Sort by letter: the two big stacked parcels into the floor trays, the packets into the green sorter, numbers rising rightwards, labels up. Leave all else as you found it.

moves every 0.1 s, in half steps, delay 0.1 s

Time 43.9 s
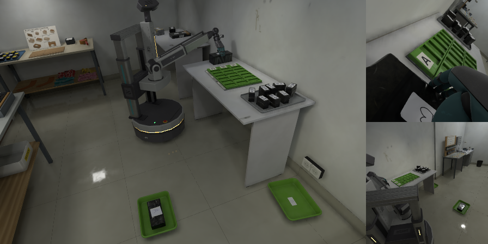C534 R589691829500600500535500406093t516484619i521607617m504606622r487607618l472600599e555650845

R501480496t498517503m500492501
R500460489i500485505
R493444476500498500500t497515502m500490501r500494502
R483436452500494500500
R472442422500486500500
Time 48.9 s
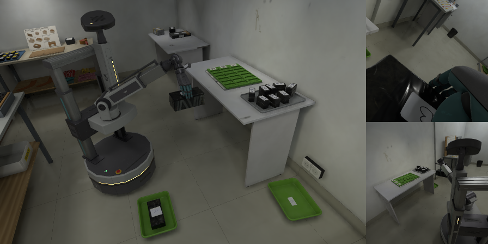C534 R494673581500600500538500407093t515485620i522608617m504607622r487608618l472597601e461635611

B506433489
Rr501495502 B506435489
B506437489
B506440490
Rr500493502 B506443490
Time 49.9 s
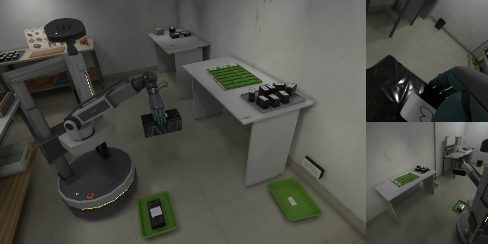C534 R456673515500600500531500405093t515485620i522608617m504607622r488608618l472597601e424635546

B504463494
B503468495
B503472495
B502476496
B502481497
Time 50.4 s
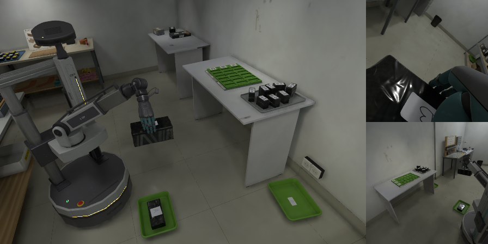C534 R444673496500600500529500404093t515485620i522608617m504607622r488608618l472597601e413635527

B502485497
B501490498
B500494499
hold
hold
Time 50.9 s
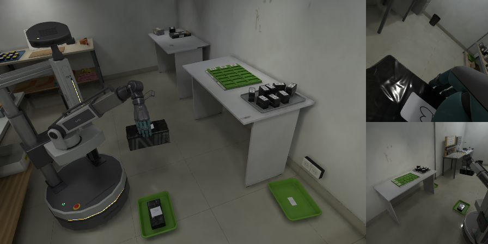C534 R440673491500600500528500404093t515485620i522608617m504607622r488608618l472597601e408635520

hold
B501499500
B505497500
B512493500
B519488500
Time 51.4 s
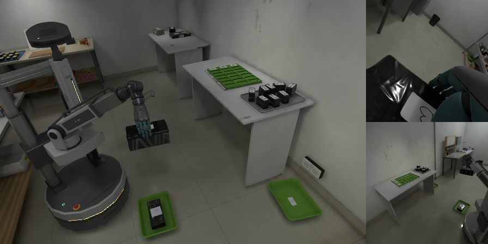C534 R441673489500600500528500404093t515485620i522608617m504607622r488608618l472597601e408635519

B526483500
B532479500
B538475500
B543472500
B548469500
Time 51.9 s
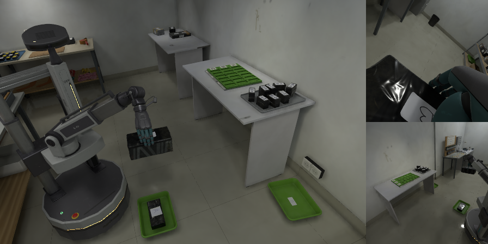C534 R446673470500600500528500404093t515485620i522608617m504607622r488608618l472597601e413635502

B552466500
B555464500
Rt496517502i500489504m500494501r500495502 B558463501
B559462501
B560461500
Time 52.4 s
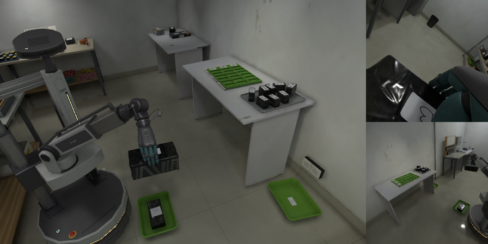C534 R455673436500600500528500404093t515485620i522608617m504607622r488608618l472597601e422635469

Rr500493502 B560461500
B558463500
B556464500
B553465500
B550468500
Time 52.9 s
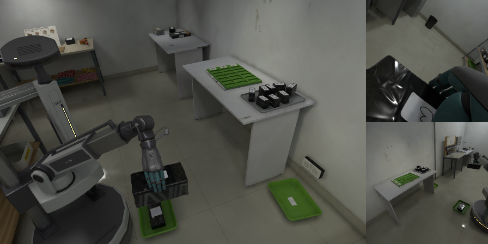C534 R465673400500600500528500404093t514485620i522608617m504607622r488608618l472597601e432635433

B546471500
Rt498517502r500494502 B540474500
B534477500
B528482500
B523486501
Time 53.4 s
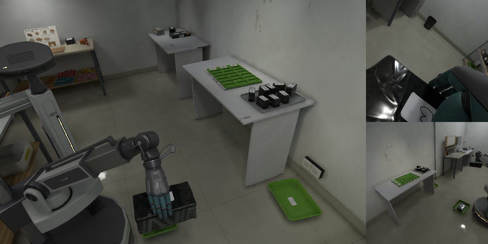C534 R471673374500600500528500404093t515485620i522608617m504607622r487608618l472597601e439635406

B516490500
B508494500
hold
B500500500
B501500500
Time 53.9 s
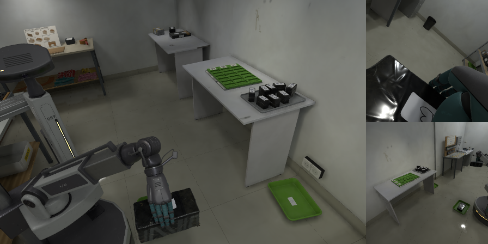C534 R473673368500600500528500404093t515485620i522608617m504607622r487608618l472597601e441635398

Rt499517502 B503499500
B504498500
B504497500
B504497500
B505497500
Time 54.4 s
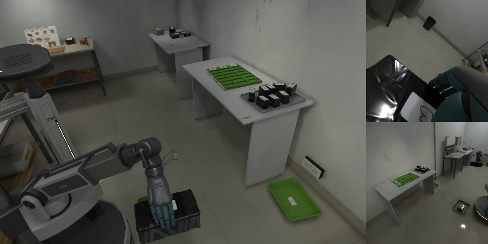C534 R474673366500600500528500404093t516485620i522608617m504607622r487608618l472597601e441635396

B506496500
B506496500
B507495500
B507495500
B508495500
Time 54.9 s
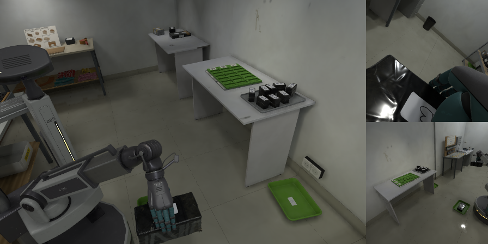C534 R475673362500600500528500404093t516485620i522608617m504607622r487608618l472597601e442635392

B508495500
B509494500
B509494500
B509494500
B509495500
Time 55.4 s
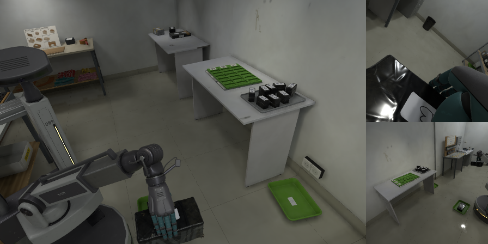C534 R476673357500600500528500404093t516485620i522608617m504607622r487608618l472597601e444635387

Rt497516502i499490504 B509494500
B509494500
B509494500
B509495500
B508495500
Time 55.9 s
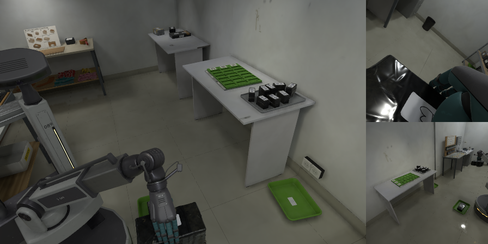C534 R478673351500600500528500404093t516485620i521608617m504607622r487608618l472597601e446635381

B508495500
B508494500
Rt496516502i500490504m501493501 B508495500
B507496500
B506496500
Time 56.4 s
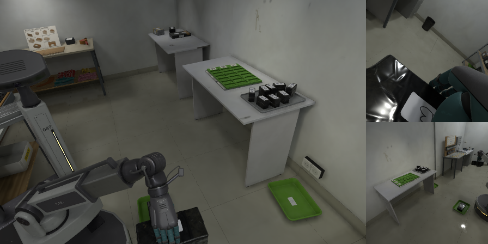C534 R479673346500600500528500404093t515485620i521608617m504607622r487608618l472597601e447635376

B505496500
B505497500
B505497500
B504497500
B503498500
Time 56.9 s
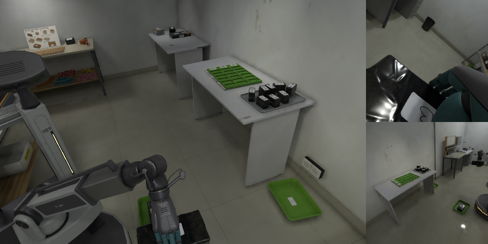C534 R480673343500600500528500404093t515485620i521608617m504607622r487608618l472597601e448635373

B502499500
hold
hold
hold
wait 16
B504500503
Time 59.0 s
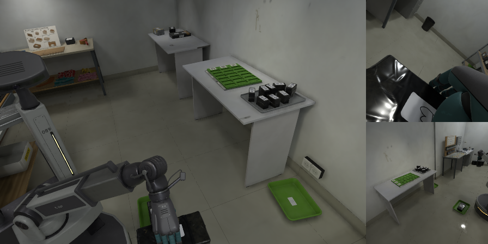C534 R480673343500600500528500404093t515485620i521608617m504607622r487608618l472597601e448635372

B509500506
B513500510
B517499513
B522499517
B527499520
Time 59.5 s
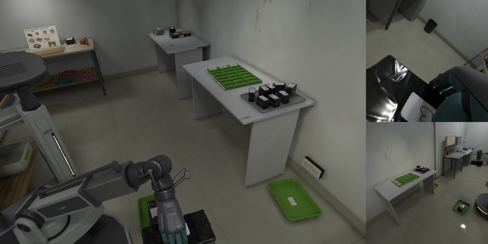C534 R486673344500600500531500405093t515485620i521608617m504607622r487608618l472597601e453635372

B531500524
B535500527
B539500530
B543499532
B547499535
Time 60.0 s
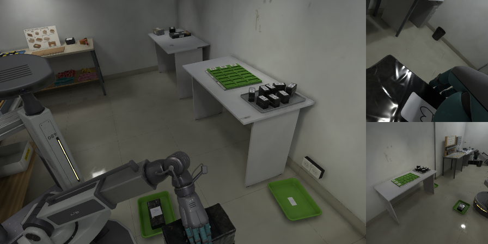C534 R504673348500600500540500408093t515485620i521608617m504607622r487608618l472597601e468635373

B551500538
B554500541
B557500544
B560500546
B563500547
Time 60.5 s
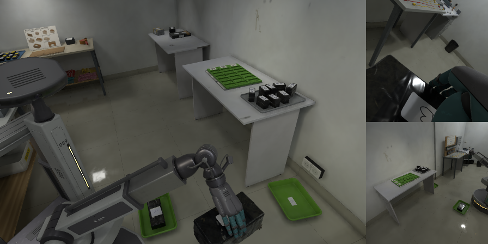C534 R531673357500600500553500415093t515485620i521608617m504607622r487608618l472597601e492635377

B565500549
B568500552
B570501553
B571501554
B572501555
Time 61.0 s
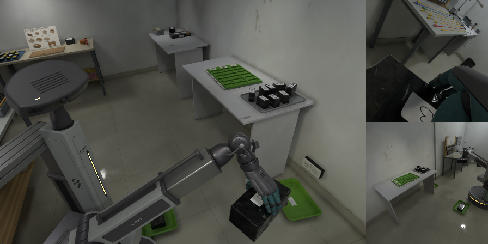C534 R564673375500600500568500426093t515485620i521608617m504607622r487608618l472597601e522635387

B574501556
Ri501490504m499493501 B575501557
B575501557
B576501557
B575501557
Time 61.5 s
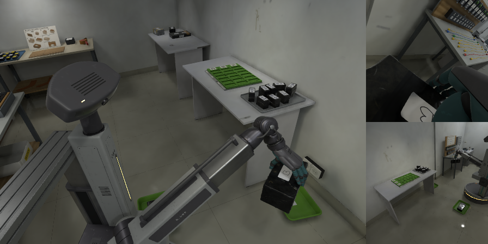C534 R599673405500600500583500444093t515485620i521608617m504607622r487608618l472597601e558635410

B575501557
B574500556
B574500556
B573501556
B572501555
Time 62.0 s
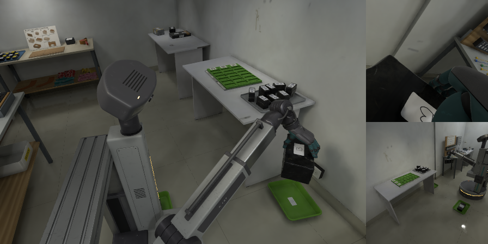C534 R621673435500600500592500461093t515485620i521608617m504607622r487608618l472597601e578635429

B570501553
B568500551
B566500549
B563500548
B560501546
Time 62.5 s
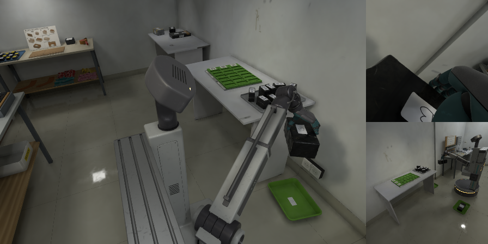C534 R638673471500600500598500480093t515485620i521608617m503607622r487608618l472597601e597635456

B557500544
B554500540
B550500538
B547500536
B543499533
